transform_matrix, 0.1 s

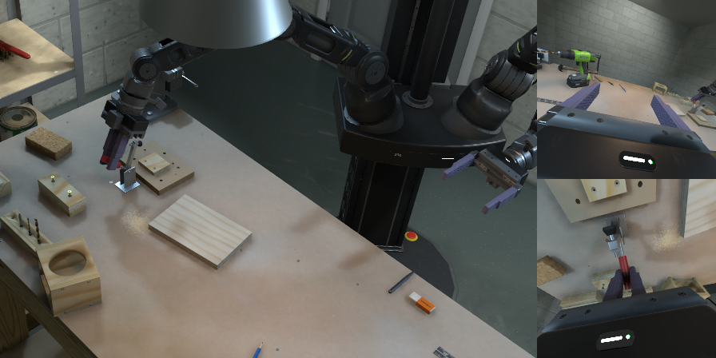R 338 -833 106, 31 -31 -90, 71 71 0, 16. L 513 -9 236, 62 -79 -7, -78 -62 7, 110. Camera 1789 -590 1349, -75 8 -66, 2 100 10
right matrix: -0.636 0.709 0.306 0.338 0.636 0.706 -0.312 -0.833 -0.437 -0.003 -0.900 0.106; gripper: 0.016
left matrix: 0.101 -0.782 0.615 0.513 -0.011 -0.619 -0.785 -0.009 0.995 0.072 -0.072 0.236; gripper: 0.110

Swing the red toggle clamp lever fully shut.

right matrix: -0.615 0.702 0.358 0.323 0.611 0.712 -0.346 -0.816 -0.497 0.006 -0.867 0.120; gripper: 0.012
left matrix: 0.100 -0.782 0.615 0.513 -0.010 -0.619 -0.785 -0.008 0.995 0.072 -0.070 0.236
